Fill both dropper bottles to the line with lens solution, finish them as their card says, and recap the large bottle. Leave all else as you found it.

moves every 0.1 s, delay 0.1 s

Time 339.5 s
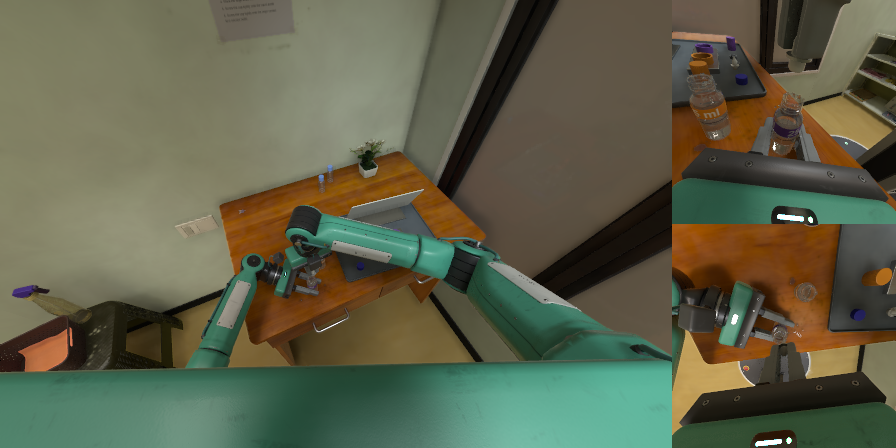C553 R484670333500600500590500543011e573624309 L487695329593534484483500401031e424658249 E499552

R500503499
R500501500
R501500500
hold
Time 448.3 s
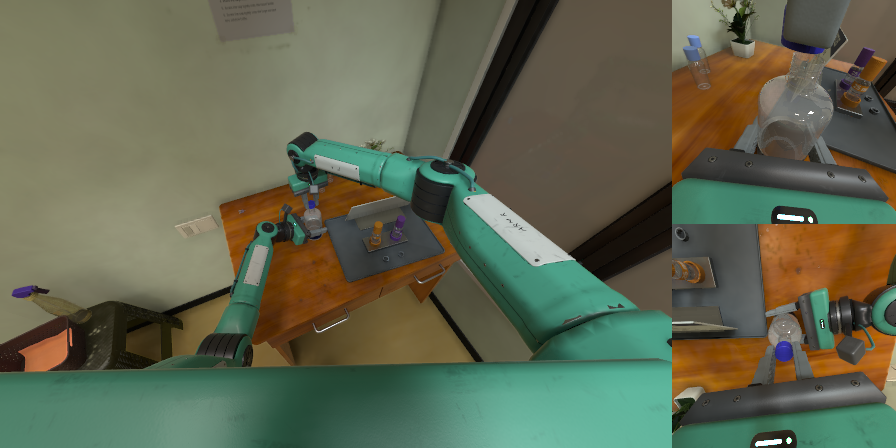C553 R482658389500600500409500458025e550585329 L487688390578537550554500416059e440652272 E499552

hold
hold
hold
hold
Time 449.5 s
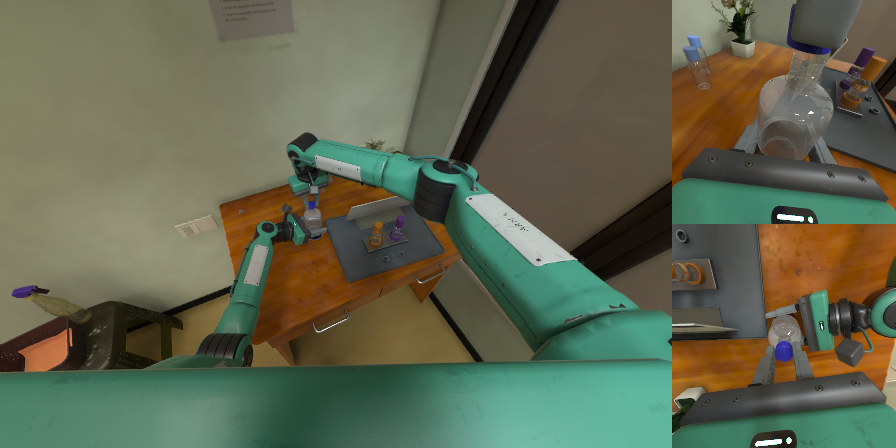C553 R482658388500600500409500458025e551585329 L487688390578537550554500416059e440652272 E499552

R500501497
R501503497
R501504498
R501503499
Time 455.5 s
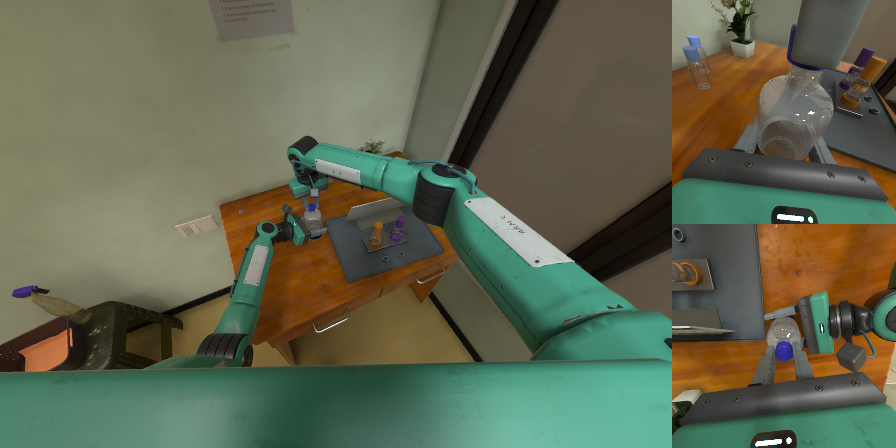C553 R482660388500600499410500457025e551587328 L487688390578537550554500416059e441652272 E499552

R500501498
hold
hold
R501502499
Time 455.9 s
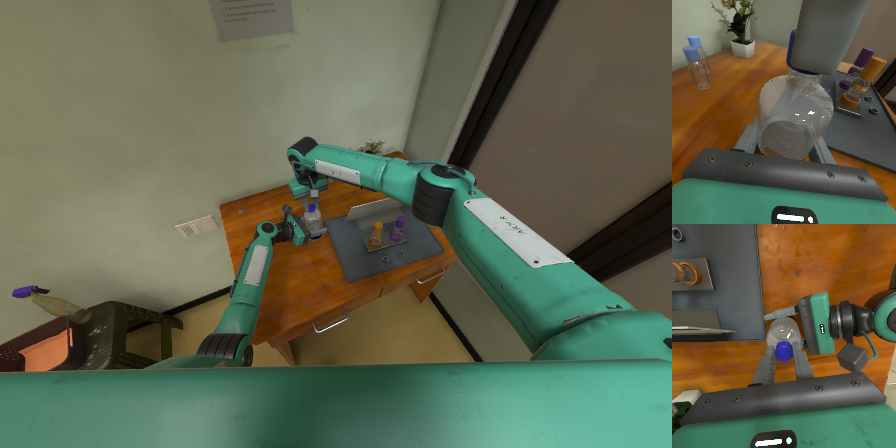C553 R482661388500600499410500457025e551587328 L487688390578537550554500416059e441652272 E499552

R501504499500502500500
R500503499500512500500
R500503499500523500500
R500503499501537500500
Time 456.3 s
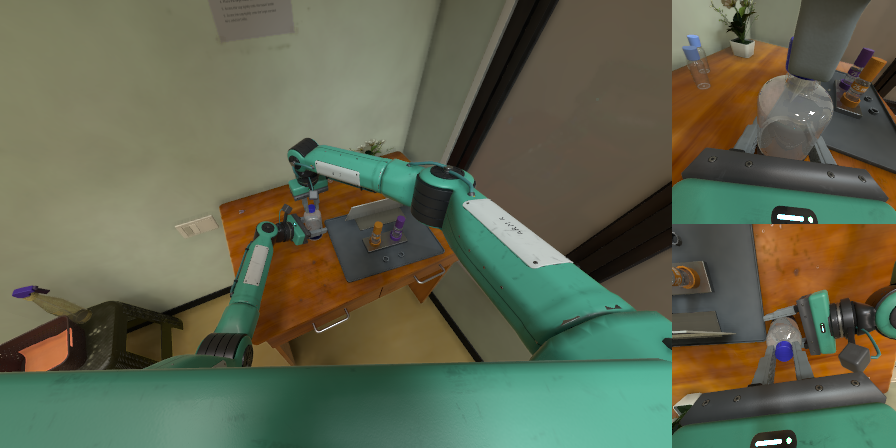C553 R482662388500600499405500469025e550588328 L487689391578537550554500416059e440652272 E499552

R500503499501548500500
R500503499500553500500
R500503499500554500500
R500503499501554500500
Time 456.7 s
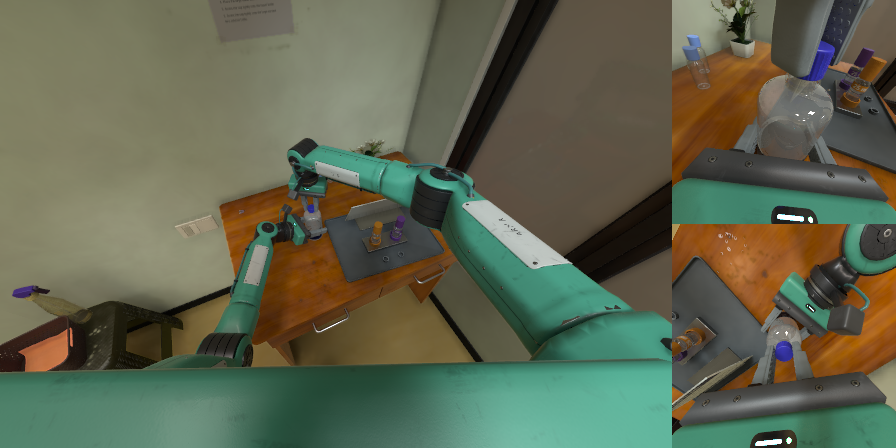C553 R482662388500600500404500529025e550589328 L487689391578537550554500416059e440652272 E499552

R501503499501553500500
R501503499500553500500
R501503499500554500500e495509497
R500503499501554500500
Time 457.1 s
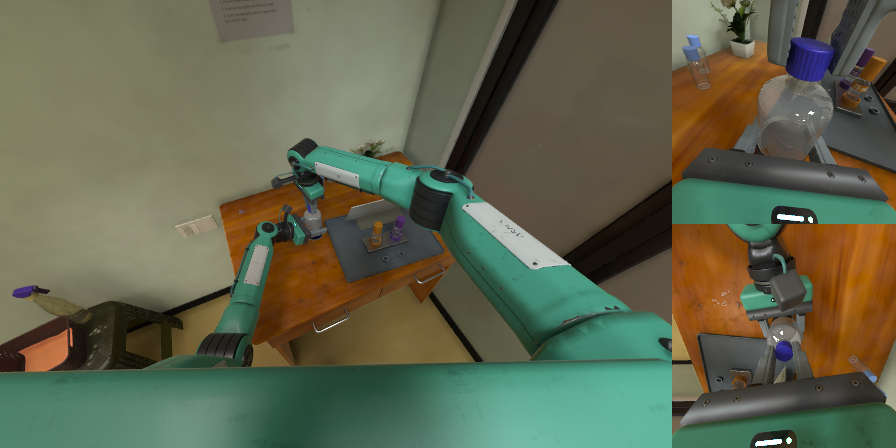C553 R482662388500600500455500589025e550590328 L487689391578537550554500416059e440652272 E499552

R501503499501554500500
R501503499500554501500
R501503499500554500500
R500503498500554500500
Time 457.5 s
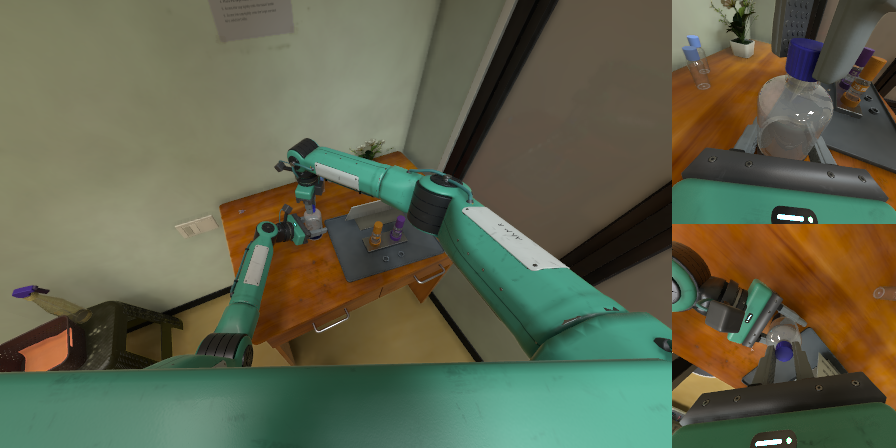C553 R482662388500600500534500594025e550592327 L487688391578537550554500416059e440652272 E499552

R500503498501554500500
R500503498501553500500
R500503498500553501500
R500503498500554501500e495510496
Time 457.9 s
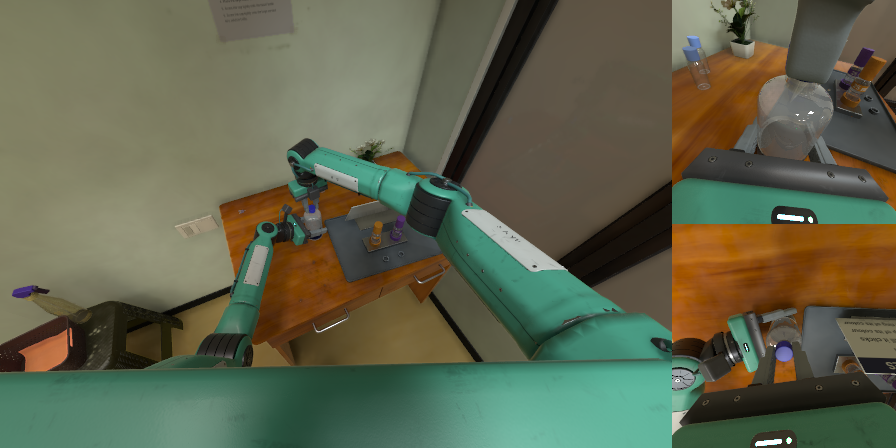C553 R482662388500600501595499531025e550594326 L487688391578537550554500416059e440652272 E499552

R500503498500554500500
R500503498500554500500
R500503498501554501500
R500503498501554501500
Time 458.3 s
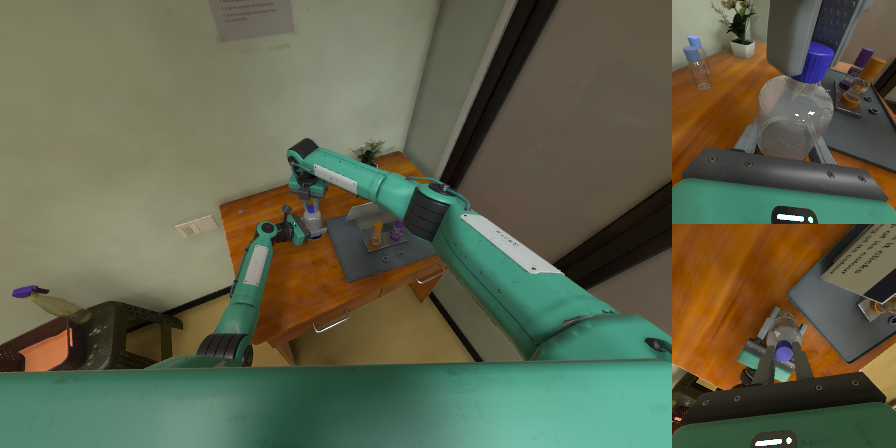C553 R482662388501600500588499452025e549597325 L486688391578537550554500416059e440652272 E499552

R500503498500552500500
R500503498500542500500
R500503498500530501500
R500503498500517501500
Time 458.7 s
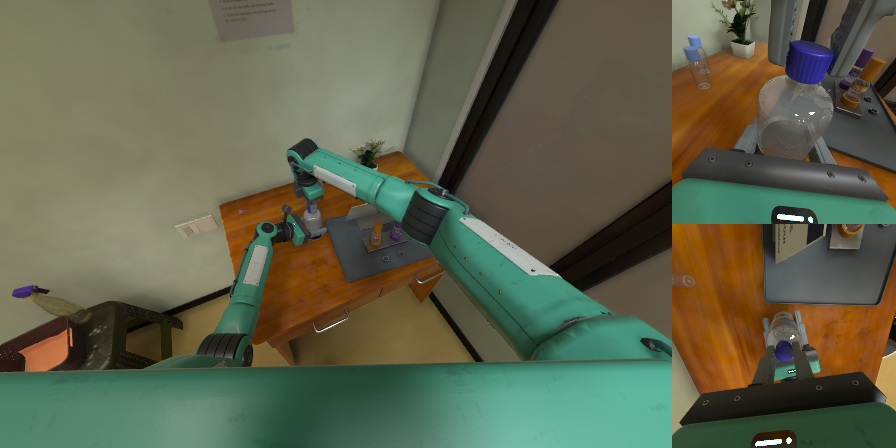C553 R482662388501600500537500407025e548599324 L486688391578537550554500416059e441652272 E499552

R500503499500506500512
hold
hold
hold
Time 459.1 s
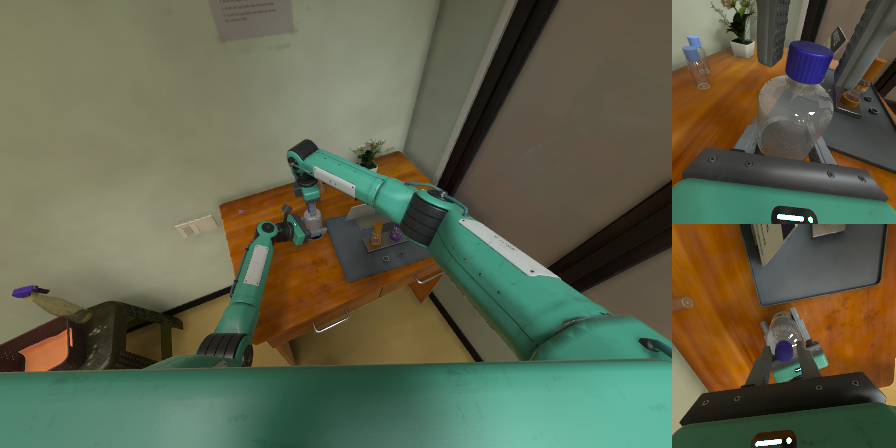C553 R482663388501600500528499404037e548599323 L487688390578537550554500416059e441652272 E499552

R501497498500498501500
R501498498500489501500
R501499499500477500500
R501499500500463500500
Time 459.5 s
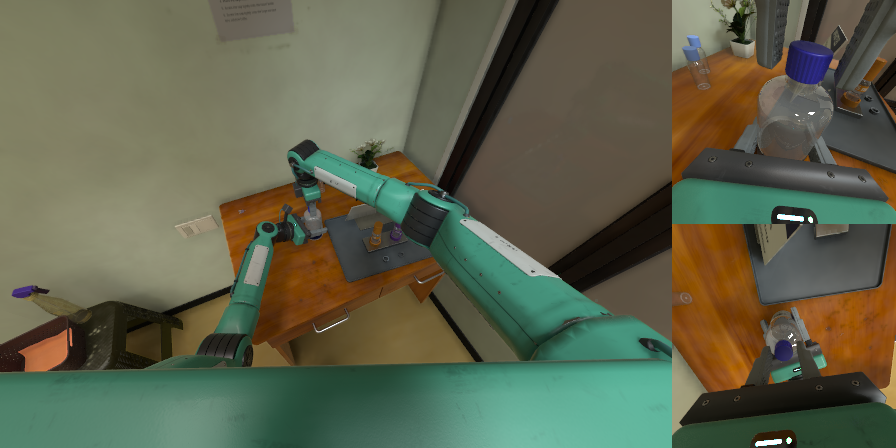C553 R482663388500600500535500406037e549599324 L487688390578537550554500416059e441652272 E499552

R501499499500453500500
R501499499500448500500
R501499499500447500500e497497501
R501499499500447500500
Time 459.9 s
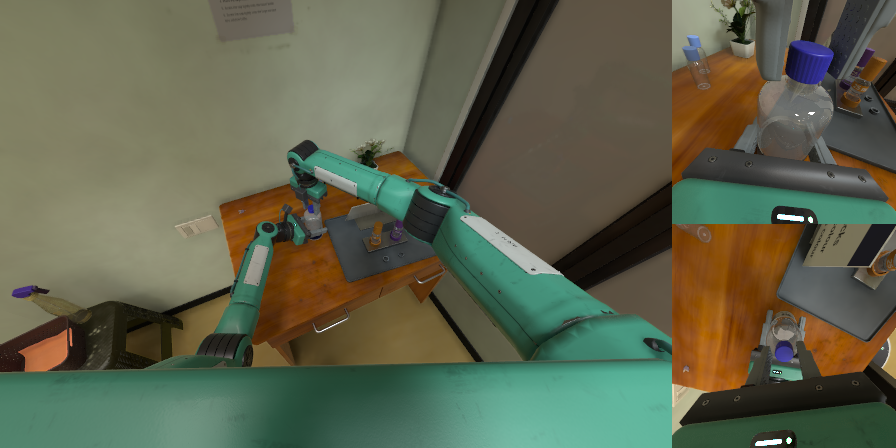C553 R482663388501600500590500457037e549597325 L487688390578537550554500416059e441652272 E499552

R500499499499447500500
R500498499499447500500
R500499498500447501500
R501499498500447501500
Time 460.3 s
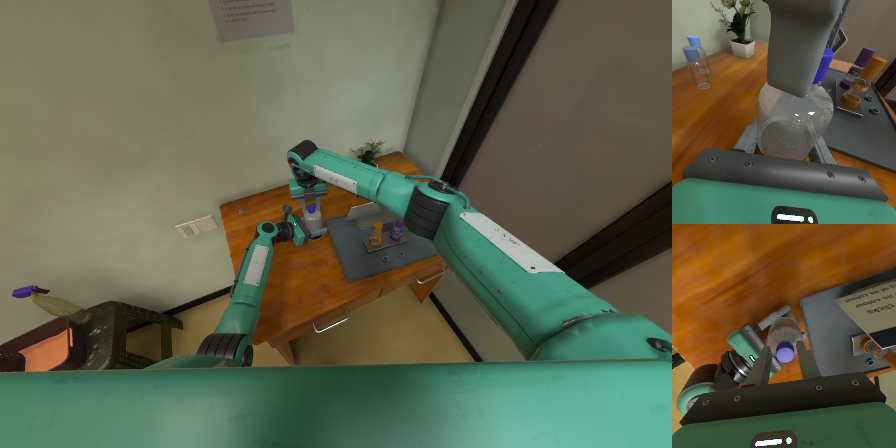C553 R482663388500600500593500536037e550595326 L487689390578537550554500416059e441652272 E499552

R501499499500447500500
R500498499499447500500
R500499498499447500500
R500499498499447500500
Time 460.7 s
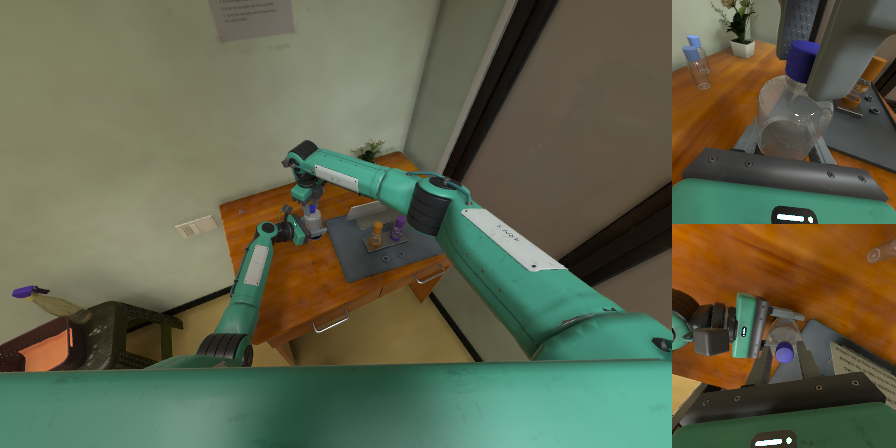C553 R482663388500600500547500588037e550593326 L487689390578537550554500416059e440652272 E499552

R501499499500447500500
R501499499500447501500
R501499499499447501500e498501499
R501499498499447500500
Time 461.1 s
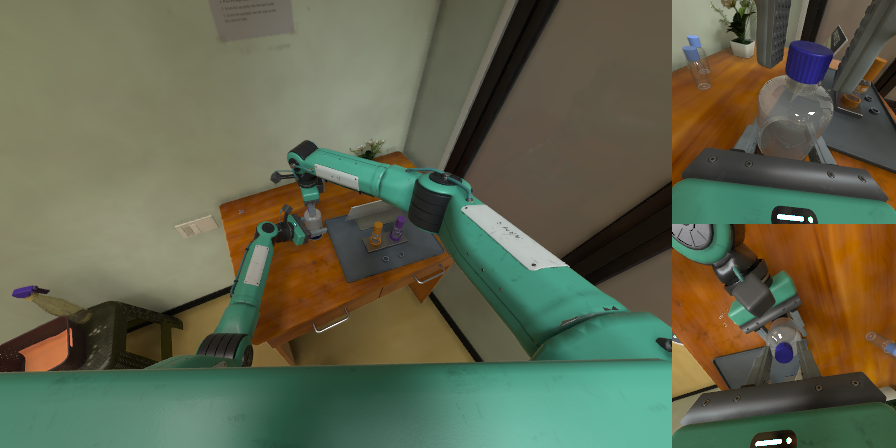C553 R482663388500600500459500591037e550591327 L487689390578537550554500416059e441652272 E499552

R501499498500447500494
R501498499500447500500
R501499498499447500500
R501499498499447500500
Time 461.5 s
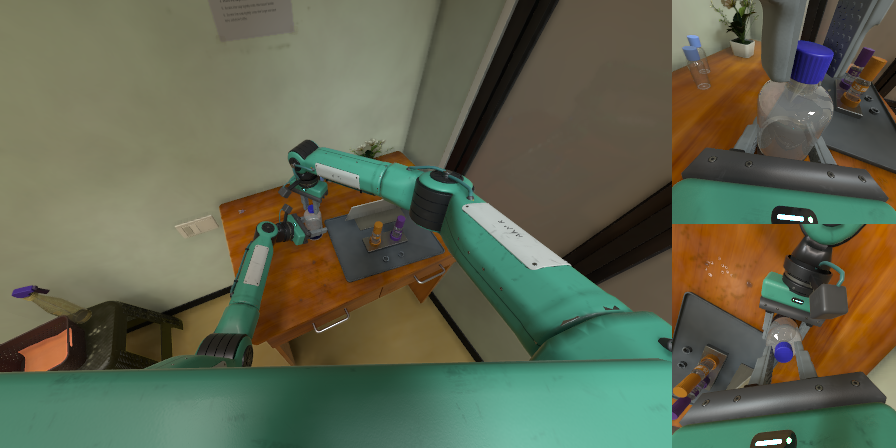C553 R482663388500600500406500533031e550589327 L487688390578537550554500416059e440652272 E499552

R501499499500449500500
R501499499500459500500
R501498499500470500469
R501498499500484500500
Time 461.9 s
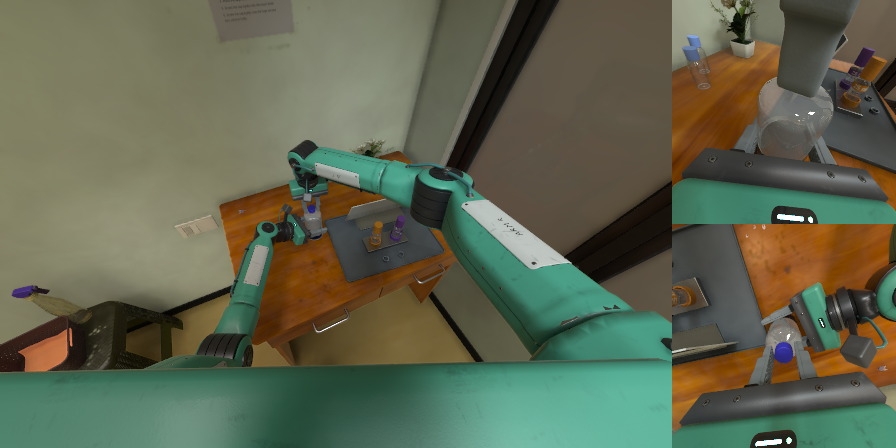C553 R482663388500600500404500471031e550588328 L487688390578537550554500416059e441652272 E499552

R501499499500495500500
hold
hold
hold
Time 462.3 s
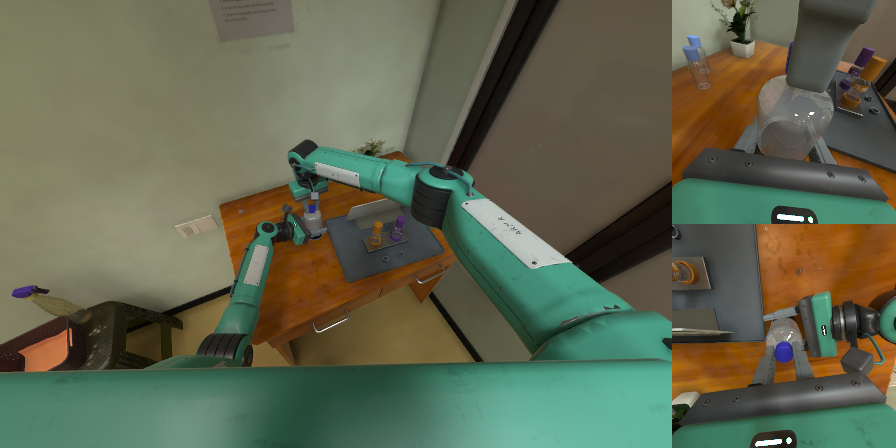C553 R482663388500600500410500457025e550588328 L487688390578537550554500416059e440652272 E499552

R500499499500511500500
R500499499500525500500
R500500498500538500500
R500500498501547500500
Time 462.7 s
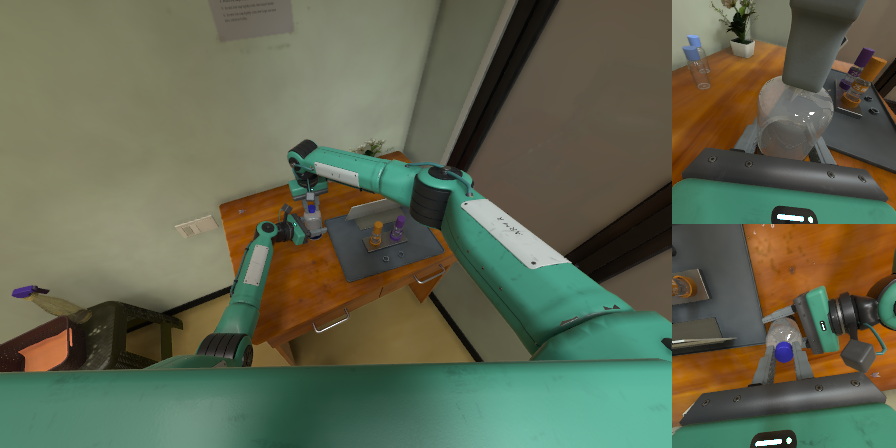C553 R482663388500600499402500482025e550588328 L487688390578537550554500416059e441652272 E499552

R500500499501552500500
R500500499500553501500
R500500499500553501500e497508497
R500500499501553500500
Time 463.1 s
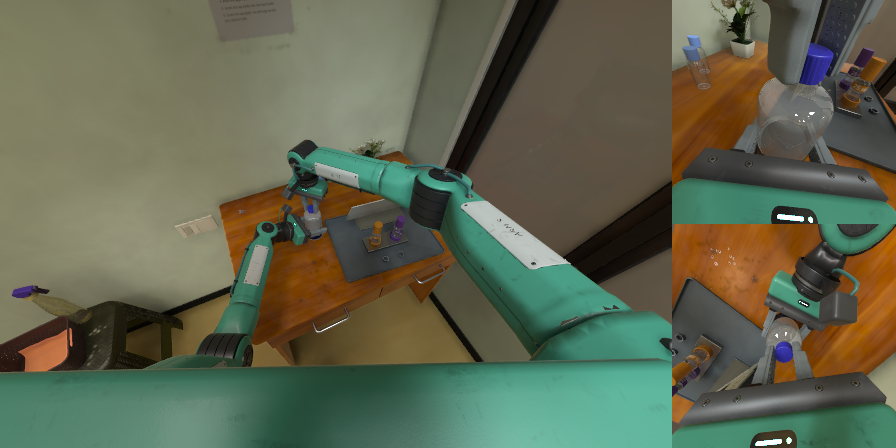C553 R482663388500600500412500548025e550589328 L487688390578537550554500416059e441652272 E499552

R500500499501553500500
R500500498500553500500
R500500499500553500500
R500499499501553500500
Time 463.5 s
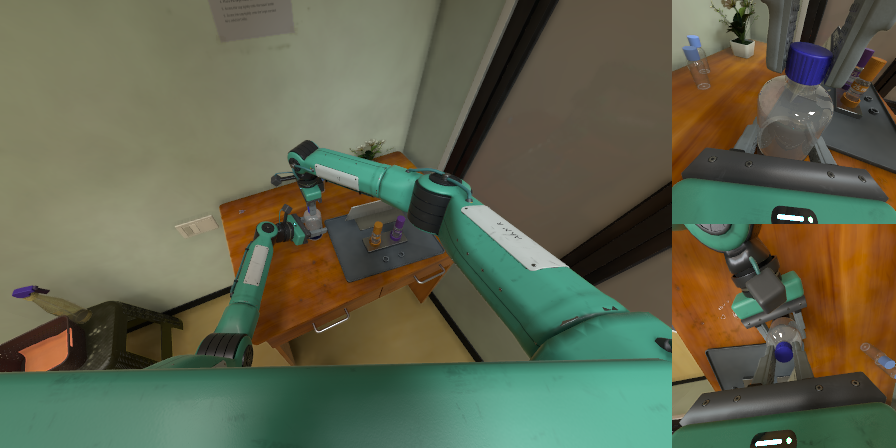C553 R482663388500600500485500599025e550592327 L487688390578537550554500416059e441652272 E499552

R501499499501553500500
R501499499500553500500
R500499499500553500500
R500499498501553500500e496508497
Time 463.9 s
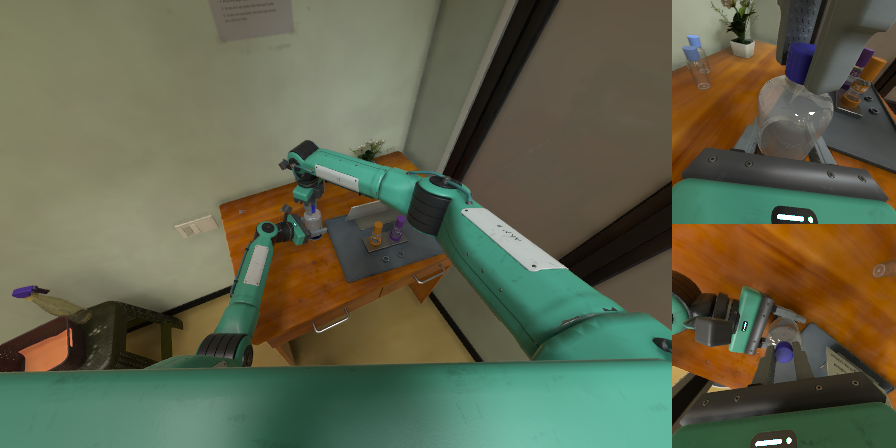C553 R482663388500600500553500585025e550593326 L487688390578537550554500416059e440652272 E499552

R500499498501553500500
R501499499500553500500
R501499499500553500500
R500499498500553500500
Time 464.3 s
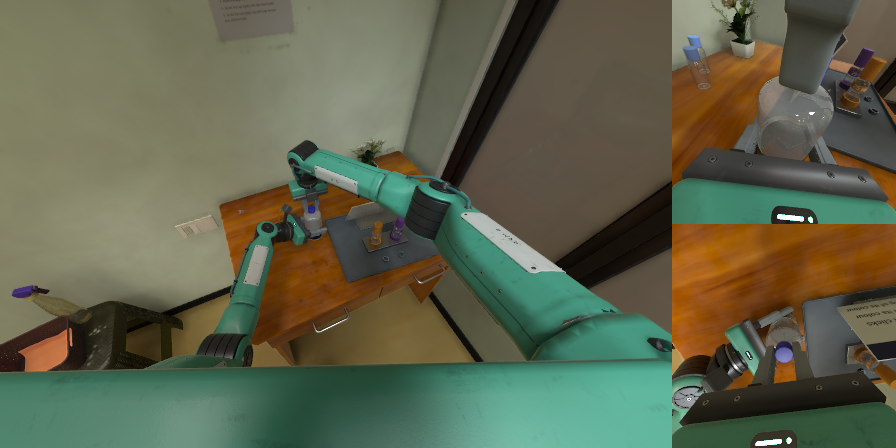C553 R482663388500600500600500510025e549596325 L487688390578537550554499416059e440652272 E499552

R500499498501553500500
R500499498501553500500
R501499498500553501500
R501499499500551501500
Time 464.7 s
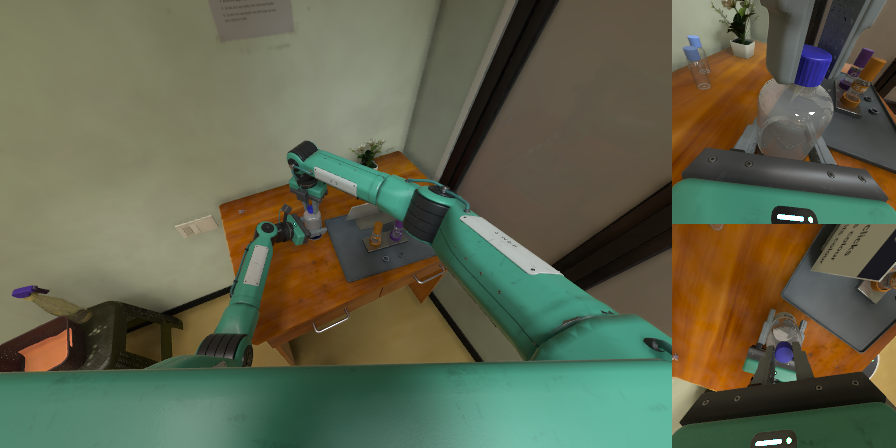C553 R482663388501600501576500435025e549598324 L486688390578537550554500416059e441652272 E499552

R500499499500542500500
R500499498500530500500
R500499498500517501500
hold
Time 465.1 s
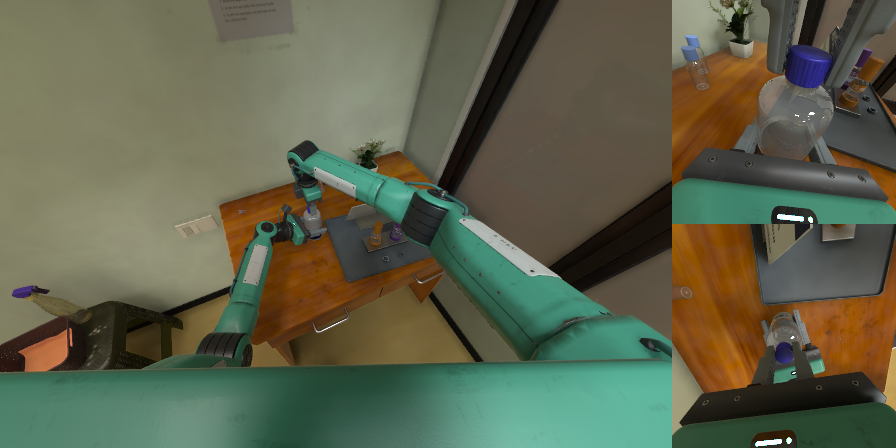C553 R482663388501600500533500406025e548599324 L487688390579537549553499415059e440652272 E499552

hold
R500499499500502500516
hold
hold
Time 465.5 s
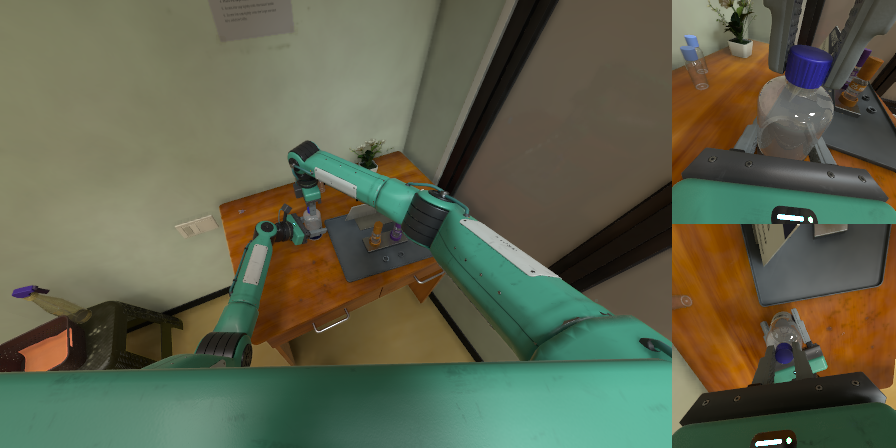C553 R482663388500600500529500404039e548599324 L486688390579537549553500415059e440652272 E499552

hold
R501498499
R501493499
R502486499
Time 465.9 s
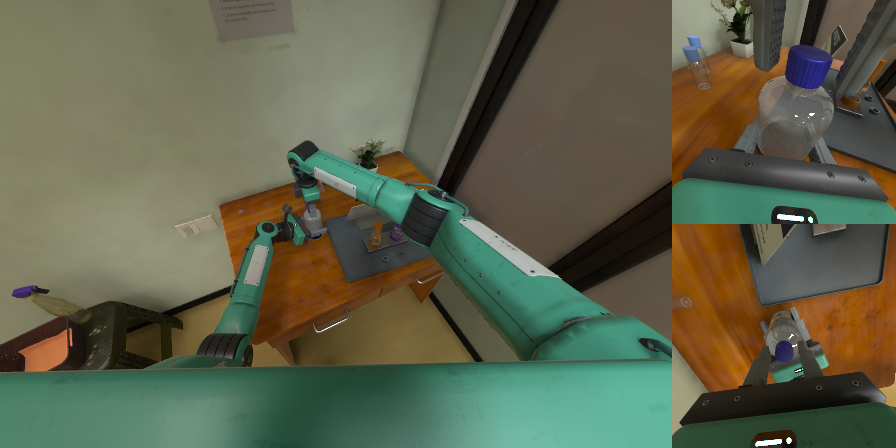C553 R482663388500600500528500404041e549599324 L487688390578537550554500416059e441652272 E499552

R505479499502495501500e510498502
R510475498505488503500
R522481498510475505500
R534488498516462506500
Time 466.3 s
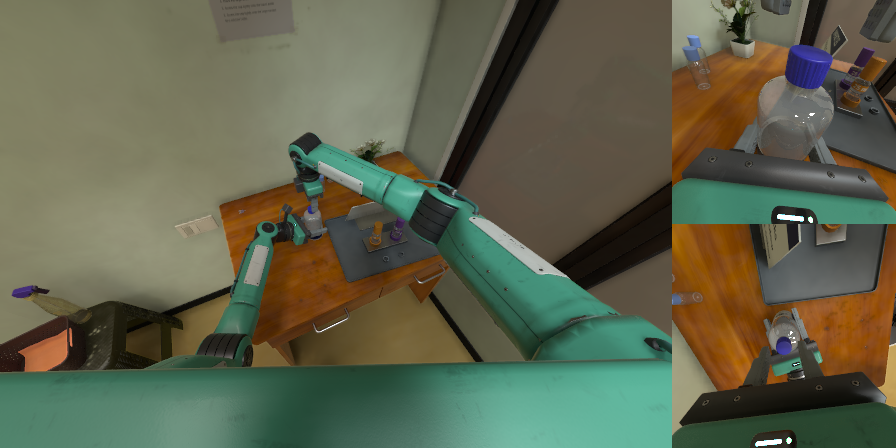C553 R484655388498600504536504407041e555598325 L487688390578537550554500416059e441652272 E499552

R540491497520457505500
R539490497522457503500
R538490496524458500500
R538490496526459497500
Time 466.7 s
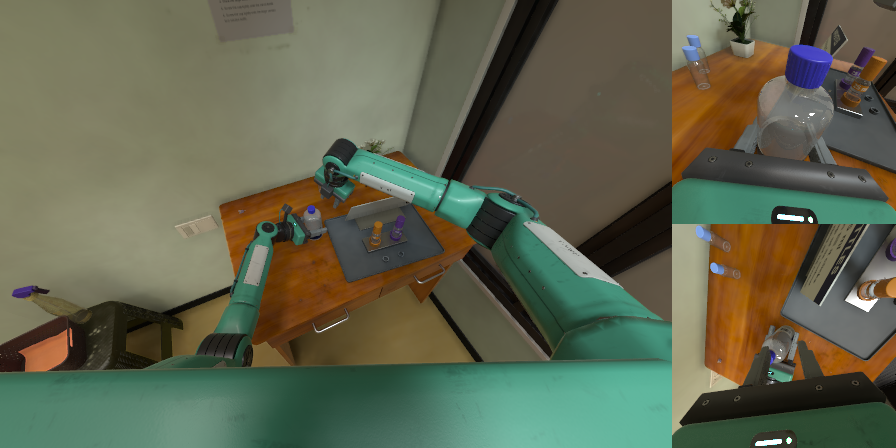C553 R500650387483595528581530450041e586600321 L486688390578538550554500416059e440652272 E499552

R538489496528461494500
R537488497530463492500
R536489497531466491500
R533490497529470490500
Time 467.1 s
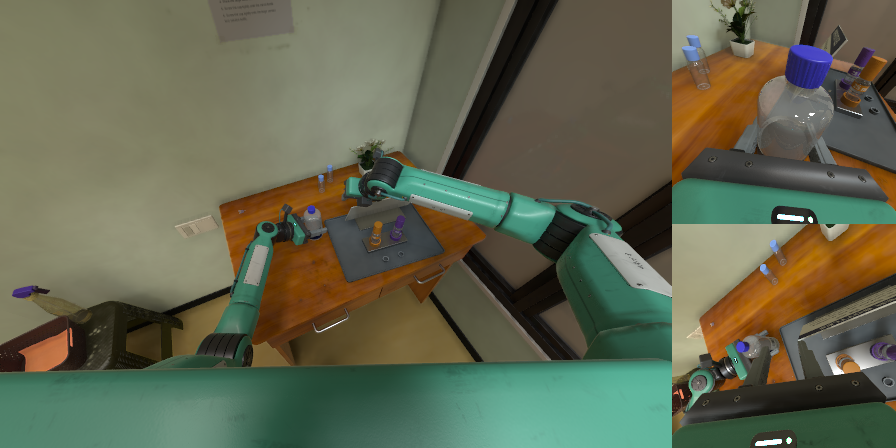C553 R516645385467579551595527518041e613597310 L486688391578538550554500416059e440652272 E499552

R524492497522479491500e530488481
R515495497514488494500
R506497499507494497500
hold
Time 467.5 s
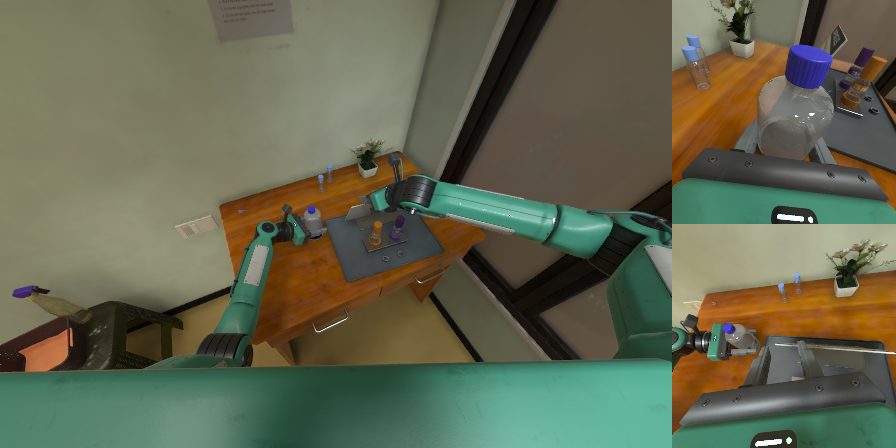C553 R528642384458565564584502554041e627592300 L486688391578538550554500416059e440652272 E499552

hold
hold
hold
hold
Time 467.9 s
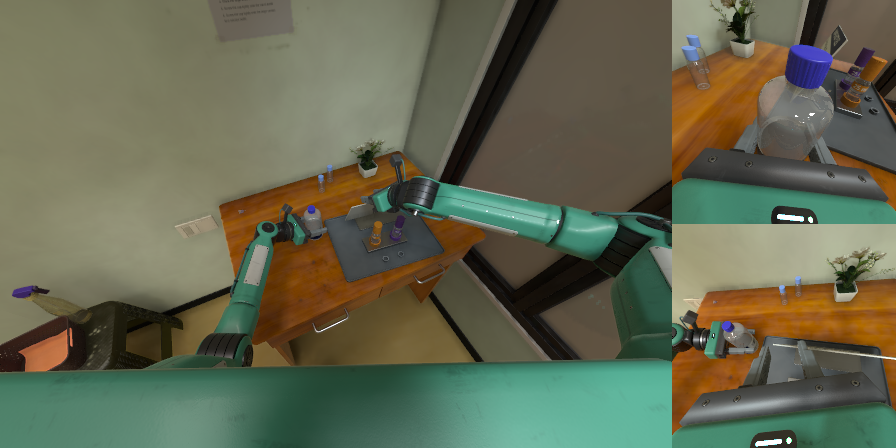C553 R528642384457564564583500555041e628592300 L486688391578538550554500416059e440652272 E499552

R498499499
hold
R498499499
hold
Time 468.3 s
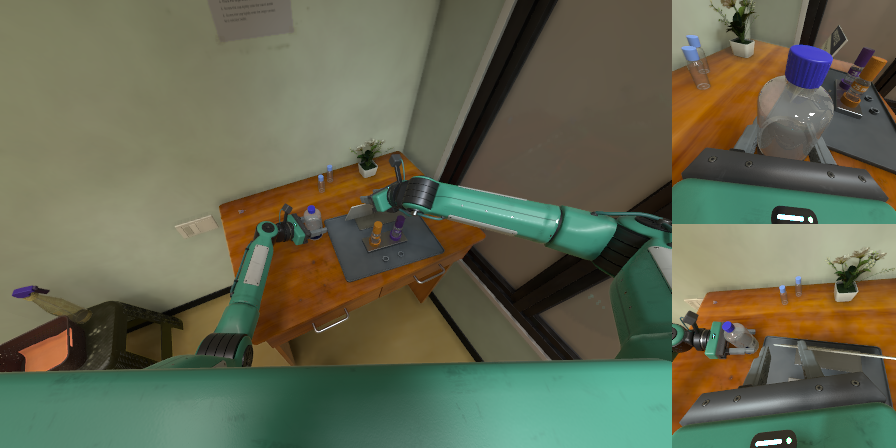C553 R528642384457564564583500555041e628592300 L486688391578538550554500416059e440652272 E499552

hold
hold
L499498499
R500498499
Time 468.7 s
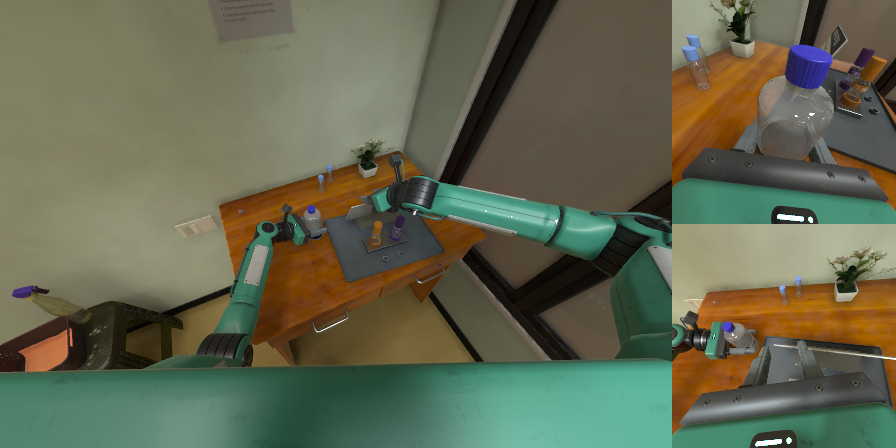C553 R528642384457564564583500555041e628592300 L486688391578538550554500416059e440652272 E499552

Re500503502 Le498506501
Re500506502 Le497511501
Re500507503 Le498514501
Re501506503 Le499515501
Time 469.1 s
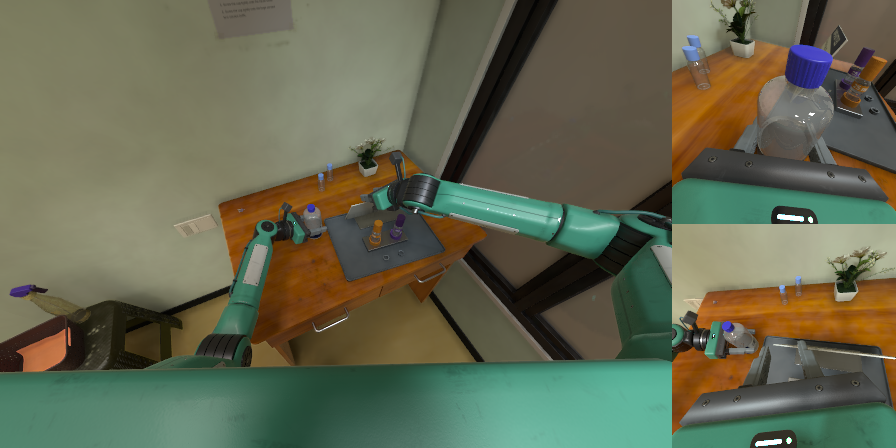C553 R528639384458564564584500555041e628591300 L486685391578537550554500416059e439653272 E499552

Re501508503 Le499517501
Re501509503 L499498499500500500500e498518501
Re501510503 Le498519502
Re501510503 Le499519502
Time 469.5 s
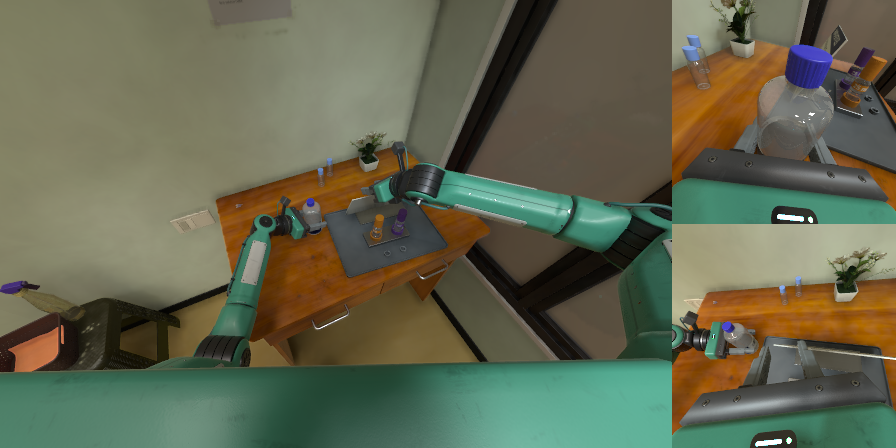C553 R528632384457564564584501555041e629587301 L486678391578538550554500416059e439652271 E499552

Re500510503 Le499519502
Re500510503 Le498519503
R499499499e500510503 Le498518503
Re500510503 L499499499e499516503
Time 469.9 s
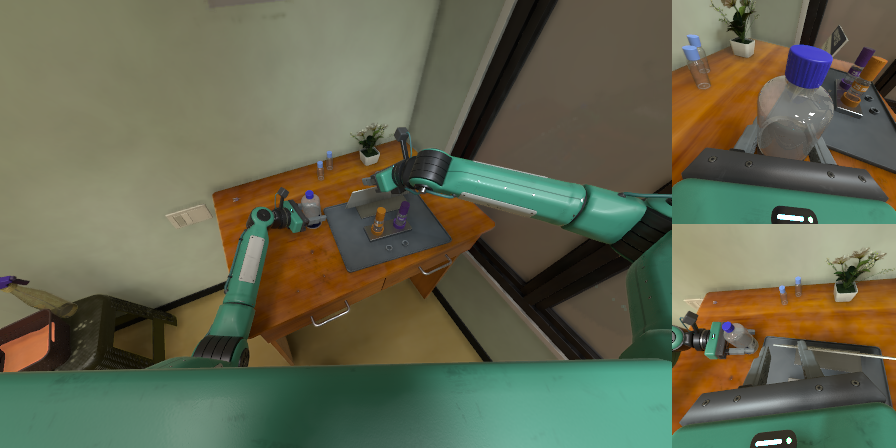C553 R528623384457564564584501555041e630583302 L486669391578537550554500416059e438652271 E499552

R499499499e499509503 Le499514503
Re499507502 Le499512503
Re499506502 Le499509503
R499500499
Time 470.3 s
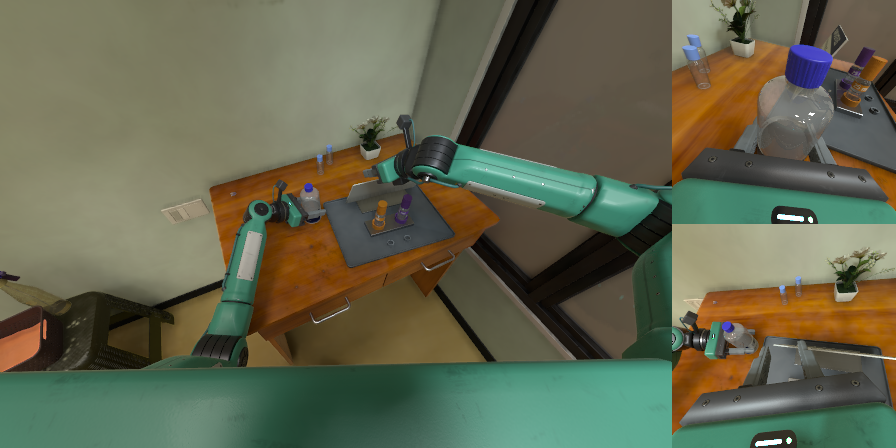C553 R528616384457564564583501555041e631579302 L486662391578537550554500416059e437652272 E499552

Re499502501 Le500503502
hold
hold
hold
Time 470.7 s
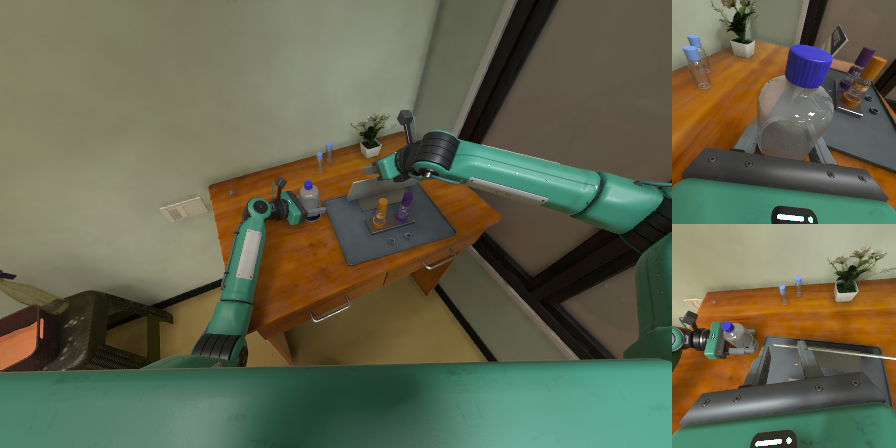C553 R528614384457564564583501555041e631578302 L486660391578537550554500416059e437652272 E499552

hold
L499494499
L499488499
L497480502
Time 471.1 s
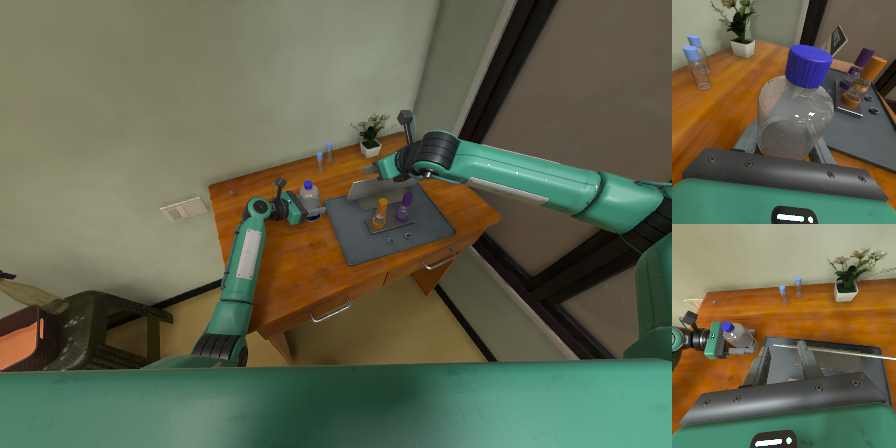C553 R528614384457564564583501555041e631578302 L486659391578537550554500416059e437652272 E499552

L494476507500498500500
L485482522500496500500
L476491537500494500500
L471495544500492500500
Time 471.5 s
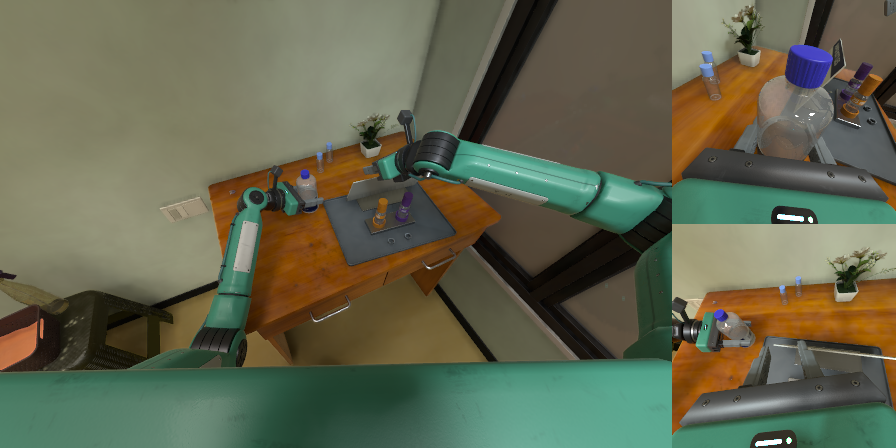C553 R528614384457564564583501555041e630578303 L482651398576537553557500418059e435648281 E499552

L469496545500492500500
L469496545500492500500
L469496545501491500500
L470496544500491500500
